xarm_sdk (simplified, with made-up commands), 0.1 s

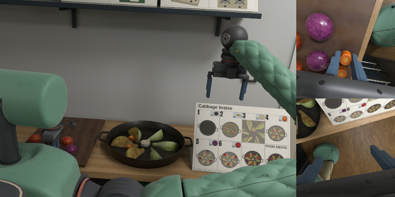R 529 -546 380, 0 0 -100, 0 -100 0, 110. L 554 133 44, 0 0 -100, -100 -2 0, 25. Camera -409 -330 705, 93 6 -36, 9 -99 5
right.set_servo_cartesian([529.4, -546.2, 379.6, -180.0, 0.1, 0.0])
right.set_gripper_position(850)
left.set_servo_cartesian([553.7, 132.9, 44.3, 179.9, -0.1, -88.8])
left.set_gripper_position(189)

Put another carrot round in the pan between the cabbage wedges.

right.set_servo_cartesian([528.2, -546.1, 380.2, -179.9, 0.2, 0.0])
left.set_servo_cartesian([559.5, 110.3, 73.0, 179.9, -0.1, -89.1])
left.set_gripper_position(115)
